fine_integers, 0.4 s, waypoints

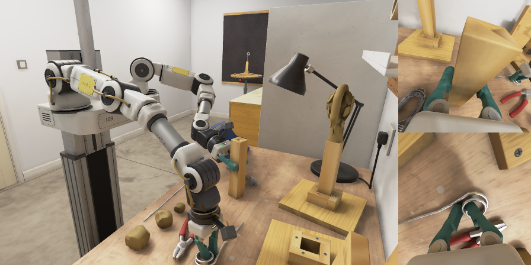R 636 -261 14, 13 -2 -99, -21 -98 0, 7. L 597 7 118, 90 -28 -34, -29 -96 0, 37. Camera 846 -669 466, -48 82 -32, 86 50 0
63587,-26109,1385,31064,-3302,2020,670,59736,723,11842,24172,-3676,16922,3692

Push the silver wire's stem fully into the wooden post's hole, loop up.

63658,-25839,3866,30947,-3296,2629,4,59790,719,11823,24165,-3657,16920,78
